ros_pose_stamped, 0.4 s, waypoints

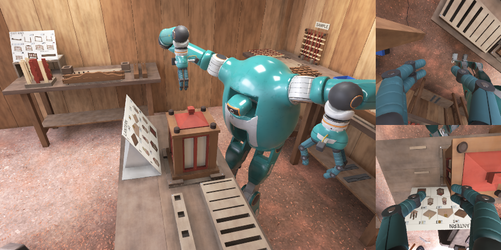R 309 -239 342, 1 2 -100, 50 87 2, 49, tips 0 -33 145, 12 33 146, -12 33 146. L 352 441 291, -1 0 -100, 1 -100 0, 49, tips 0 34 145, 12 -33 146, -12 -32 146. Base. Camera 989 567 766, -56 -63 -53, -75 67 -1
right_pose: {position: {x: 0.3090, y: -0.2392, z: 0.3425}, orientation: {x: 0.258, y: 0.966, z: 0.009, w: 0.002}}
right_gripper: {position: 0.0491}
right_thumb: {thumb_x: 0.0000, thumb_y: -0.0334, thumb_z: 0.1449}
right_index: {index_x: 0.0115, index_y: 0.0329, index_z: 0.1464}
right_middle: {middle_x: -0.0115, middle_y: 0.0326, middle_z: 0.1461}
left_pose: {position: {x: 0.3516, y: 0.4406, z: 0.2913}, orientation: {x: 1.000, y: 0.007, z: -0.003, w: 0.000}}
left_gripper: {position: 0.0494}
left_thumb: {thumb_x: 0.0000, thumb_y: 0.0339, thumb_z: 0.1453}
left_index: {index_x: 0.0115, index_y: -0.0326, index_z: 0.1461}
left_middle: {middle_x: -0.0115, middle_y: -0.0324, middle_z: 0.1463}
base: {forward: 0.0000, left: 0.0000, turn_left: 0.000}

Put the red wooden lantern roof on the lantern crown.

right_pose: {position: {x: 0.2388, y: -0.3852, z: 0.3218}, orientation: {x: 0.258, y: 0.966, z: 0.005, w: 0.001}}
right_gripper: {position: 0.0494}
right_thumb: {thumb_x: 0.0000, thumb_y: -0.0329, thumb_z: 0.1448}
right_index: {index_x: 0.0115, index_y: 0.0330, index_z: 0.1463}
right_middle: {middle_x: -0.0115, middle_y: 0.0327, middle_z: 0.1461}
left_pose: {position: {x: 0.3519, y: 0.4404, z: 0.2915}, orientation: {x: 1.000, y: 0.007, z: -0.003, w: -0.001}}
left_thumb: {thumb_x: 0.0000, thumb_y: 0.0337, thumb_z: 0.1453}
left_index: {index_x: 0.0115, index_y: -0.0325, index_z: 0.1460}
left_middle: {middle_x: -0.0115, middle_y: -0.0331, middle_z: 0.1462}
